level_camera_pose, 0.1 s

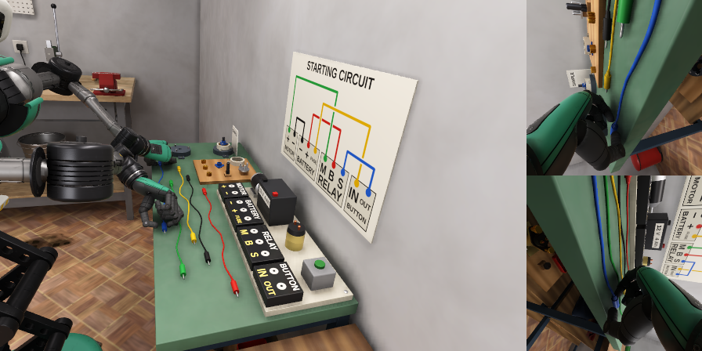R -211 480 680, 22 67 -71, 95 0 30, 9, tips 17 30 106, 18 64 108, 6 44 74, -10 40 66, -22 39 60. L -332 480 1081, -24 67 70, -95 0 -32, 8, tips 17 -30 106, 18 -64 107, 6 -44 74, -10 -40 66, -21 -39 60. Base. Camera 482, 4 41 91, 100 -9 0
R447620420522567429595500530009t500500500i500500500m500500500r500500500l500500500 L417620520476567570405500468008t500500500i500500500m500500500r500500500l500500500 B500500500

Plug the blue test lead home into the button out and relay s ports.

R447621420522567429595500530002t500505500i500495500l501500500 L417621521475567570406500467001t500495500i501505500m500500501r500500501
